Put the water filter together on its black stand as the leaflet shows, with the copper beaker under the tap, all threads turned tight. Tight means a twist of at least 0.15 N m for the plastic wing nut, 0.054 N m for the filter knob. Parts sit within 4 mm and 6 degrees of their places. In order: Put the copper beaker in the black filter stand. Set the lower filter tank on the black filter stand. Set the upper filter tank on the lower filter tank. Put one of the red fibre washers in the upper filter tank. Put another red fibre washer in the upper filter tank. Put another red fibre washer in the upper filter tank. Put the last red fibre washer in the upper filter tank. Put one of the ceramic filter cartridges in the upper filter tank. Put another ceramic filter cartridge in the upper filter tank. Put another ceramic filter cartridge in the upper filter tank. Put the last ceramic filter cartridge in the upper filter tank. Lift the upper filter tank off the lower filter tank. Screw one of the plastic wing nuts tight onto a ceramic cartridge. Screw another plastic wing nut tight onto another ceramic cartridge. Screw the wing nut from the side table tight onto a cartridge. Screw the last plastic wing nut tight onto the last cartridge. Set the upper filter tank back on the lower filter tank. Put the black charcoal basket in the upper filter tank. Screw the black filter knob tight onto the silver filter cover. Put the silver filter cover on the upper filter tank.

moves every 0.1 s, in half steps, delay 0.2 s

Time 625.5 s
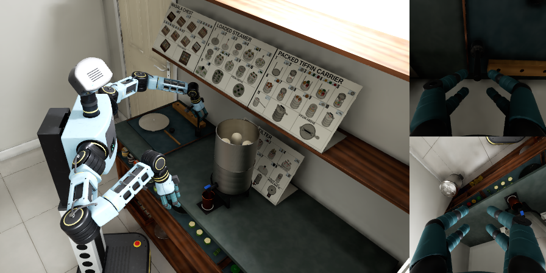C538 R482746458530596503491500600030t519477631i519523631m481523631r481477631e416711402 L507790668523596519436500577033t518525631i519476631m481476631r481524631e419723649

Lt500495500i500505500m500506500r500495500
hold
Lt500495500i500505500
Lt500495500i500505500m500506500r500495500
Lt500495500i500505500m500506500r500495500
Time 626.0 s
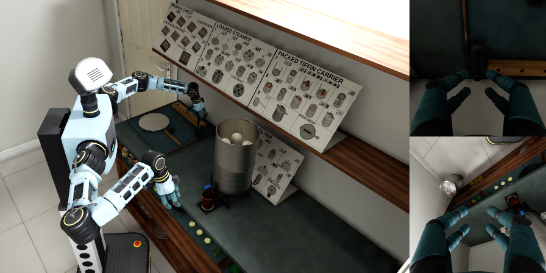C538 R482746458529596503491500600030t519477631i519523631m481523631r481477631e416711402 L507791668523596519436500577025t518521631i519479631m481480631r481521631e419723649

Lt500495500i500505500m500506500r500495500
Lt500495500i500505500m500506500r500495500
Lt500495500i500505500m500506500r500495500
Lt500495500i500505500m500506500r500495500
